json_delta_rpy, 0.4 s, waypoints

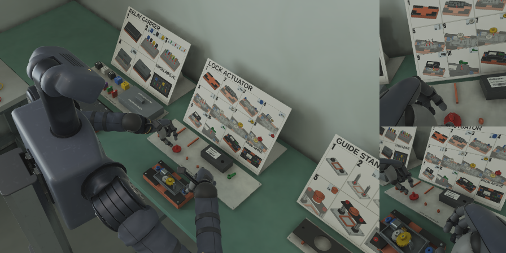R 397 -50 108, -23 49 -84, 91 42 0, 15, tips 17 26 106, 17 68 108, 6 43 74, -10 40 66, -22 39 59. L 472 184 69, 25 -38 -89, -89 -45 -5, 11, tips 15 -29 125, 15 -65 126, 6 -43 74, -10 -40 66, -21 -39 59. Camera -113 -804 1388, 38 56 -73, 82 -57 -1

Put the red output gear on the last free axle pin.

{"right": {"position": {"x": 23.6, "y": -62.3, "z": 14.2}, "rotation": {"roll": 2.9, "pitch": 1.4, "yaw": -6.9}, "thumb": {"thumb_x": 0.4, "thumb_y": -0.4, "thumb_z": -0.1}, "index": {"index_x": 0.2, "index_y": -0.3, "index_z": -0.4}, "middle": {"middle_x": 0.4, "middle_y": 0.1, "middle_z": -0.5}, "ring": {"ring_x": 0.0, "ring_y": -0.2, "ring_z": 0.0}, "little": {"little_x": 0.4, "little_y": 0.0, "little_z": -0.4}}, "left": {"position": {"x": -0.2, "y": 0.2, "z": -0.2}, "thumb": {"thumb_x": 0.1, "thumb_y": 0.2, "thumb_z": 0.1}, "index": {"index_x": -0.1, "index_y": -0.1, "index_z": 0.0}, "middle": {"middle_x": 0.0, "middle_y": -0.1, "middle_z": 0.4}, "ring": {"ring_x": -0.1, "ring_y": -0.1, "ring_z": -0.7}, "little": {"little_x": 0.4, "little_y": 0.1, "little_z": -0.7}}}
